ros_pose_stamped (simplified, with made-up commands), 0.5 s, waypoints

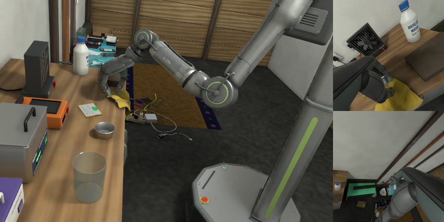R 673 -22 1725, 0 0 -100, 100 0 0, 114, tips 18 -13 147, 25 124 148, 5 125 149, -15 125 145, -33 123 122. L 611 445 834, -2 -2 -100, -81 -58 3, 16, tips 18 -38 147, 25 -73 149, 5 -72 149, -15 -74 145, -33 -76 130. Camera -11 1275 1365, 36 -79 -50, -85 -49 17
right_pose: {position: {x: 0.6731, y: -0.0218, z: 1.7248}, orientation: {x: -0.707, y: -0.707, z: 0.002, w: 0.000}}
right_gripper: {position: 0.1142}
right_thumb: {thumb_x: 0.0177, thumb_y: -0.0127, thumb_z: 0.1470}
right_index: {index_x: 0.0251, index_y: 0.1241, index_z: 0.1484}
right_middle: {middle_x: 0.0047, middle_y: 0.1247, middle_z: 0.1491}
right_ring: {ring_x: -0.0149, ring_y: 0.1251, ring_z: 0.1447}
right_little: {little_x: -0.0334, little_y: 0.1230, little_z: 0.1224}
left_pose: {position: {x: 0.6110, y: 0.4450, z: 0.8339}, orientation: {x: 0.889, y: -0.457, z: -0.007, w: 0.013}}
left_gripper: {position: 0.0163}
left_thumb: {thumb_x: 0.0179, thumb_y: -0.0385, thumb_z: 0.1474}
left_index: {index_x: 0.0247, index_y: -0.0727, index_z: 0.1492}
left_middle: {middle_x: 0.0047, middle_y: -0.0725, middle_z: 0.1488}
left_ring: {ring_x: -0.0150, ring_y: -0.0735, ring_z: 0.1447}
left_little: {little_x: -0.0328, little_y: -0.0757, little_z: 0.1302}

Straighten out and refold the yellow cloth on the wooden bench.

right_pose: {position: {x: 0.6732, y: -0.0219, z: 1.7248}, orientation: {x: -0.707, y: -0.707, z: 0.001, w: 0.000}}
right_thumb: {thumb_x: 0.0177, thumb_y: -0.0126, thumb_z: 0.1470}
left_pose: {position: {x: 0.6127, y: 0.4461, z: 0.8168}, orientation: {x: 0.889, y: -0.457, z: 0.001, w: 0.001}}
left_gripper: {position: 0.0164}
left_thumb: {thumb_x: 0.0179, thumb_y: -0.0377, thumb_z: 0.1475}
left_middle: {middle_x: 0.0047, middle_y: -0.0723, middle_z: 0.1489}
left_little: {little_x: -0.0329, little_y: -0.0758, little_z: 0.1302}
